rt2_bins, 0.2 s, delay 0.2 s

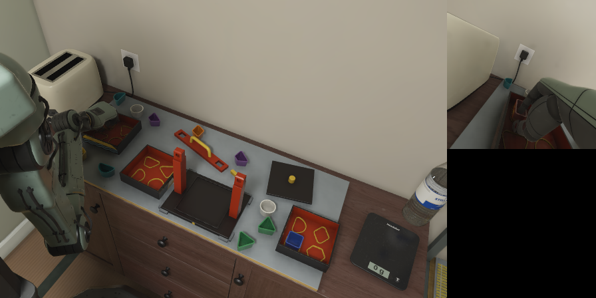R 562 267 852, 30 18 -94, 95 -14 28, 8, tips 20 37 149, 21 77 150, 8 53 81, -13 50 73. Base. Camera -177 -501 1798, 64 25 -72, 42 -90 7

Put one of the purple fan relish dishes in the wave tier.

0 128 128 141 128 128 128 237 128 128 128 128 128 128 128 127 132 128 127 129 128 128 128
